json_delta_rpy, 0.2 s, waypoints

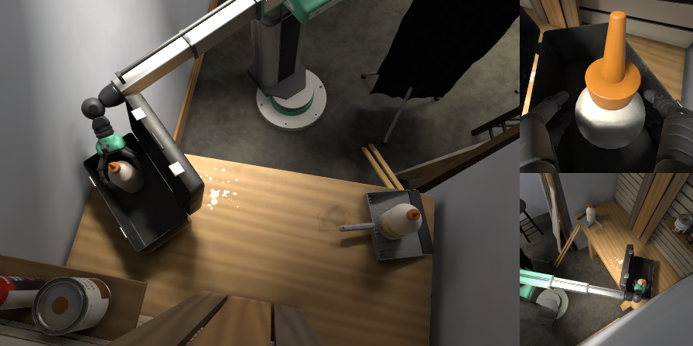R 311 -1052 120, 75 -21 -63, -26 -97 2, 108, tips 18 -62 146, 18 62 147, -18 62 146, -18 -62 147. Camera 909 -852 1336, -25 16 -95, 57 82 -2

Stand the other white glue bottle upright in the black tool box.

{"arm": {"position": {"x": -0.1, "y": 0.1, "z": 25.2}, "rotation": {"roll": 0.0, "pitch": 0.1, "yaw": 0.0}, "thumb": {"thumb_x": 0.0, "thumb_y": 0.1, "thumb_z": -0.4}, "index": {"index_x": 0.0, "index_y": -0.2, "index_z": 0.0}, "middle": {"middle_x": 0.0, "middle_y": 0.1, "middle_z": -0.1}, "ring": {"ring_x": 0.0, "ring_y": -0.4, "ring_z": -0.1}}}
